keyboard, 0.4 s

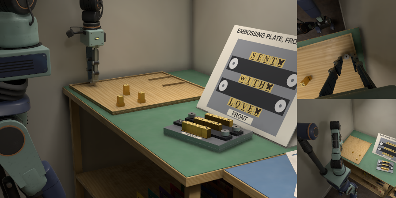R -222 449 1861, -3 100 4, -48 -5 88, 33. Base. Camera 498, 0 28 96, 100 2 0

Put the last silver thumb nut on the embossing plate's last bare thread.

> f16
